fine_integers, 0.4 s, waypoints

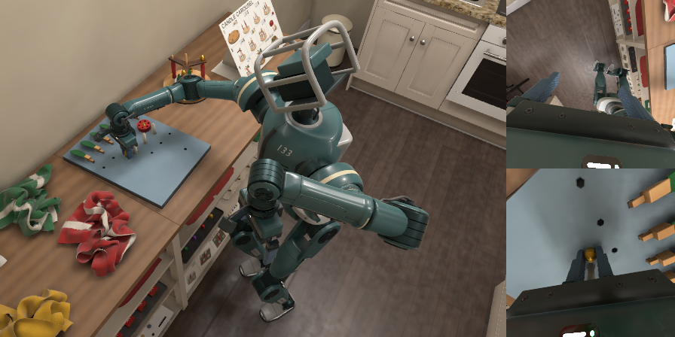R 503 -404 35, -1 0 -100, 35 -94 0, 21. L 333 303 449, 0 0 -100, 0 -100 0, 110. Base. Camera 581 668 1232, -32 -54 -78, -90 43 8
50337,-40388,3451,30915,5530,-85,2062,33304,30321,44855,-31415,-8,-4,11000,0,0,0

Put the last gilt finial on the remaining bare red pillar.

50336,-40389,4654,30945,5397,-75,0,33327,30325,44836,-31415,-8,-3,11000,26,8,9
